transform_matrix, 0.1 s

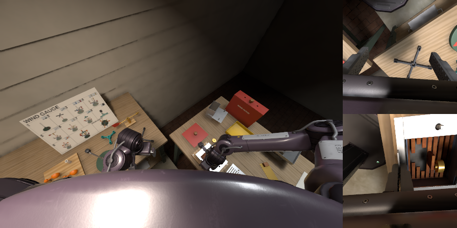R 255 -204 72, -1 0 -100, 64 -77 -1, 2. L 270 148 234, 0 0 -100, 0 100 0, 110. Base. Camera 123 0 843, 54 1 -84, 1 -100 0
right matrix: 0.768 0.640 -0.011 0.255 0.640 -0.768 0.002 -0.204 -0.007 -0.008 -1.000 0.072; gripper: 0.002
left matrix: -1.000 0.000 -0.003 0.270 0.000 1.000 0.001 0.148 0.003 0.001 -1.000 0.234; gripper: 0.110
base: 0.000 0.000 0.000

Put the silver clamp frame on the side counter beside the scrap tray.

right matrix: 0.768 0.640 -0.006 0.256 0.640 -0.768 -0.001 -0.204 -0.006 -0.003 -1.000 0.095; gripper: 0.000
left matrix: -1.000 0.000 -0.001 0.269 0.000 1.000 0.000 0.148 0.001 0.000 -1.000 0.234
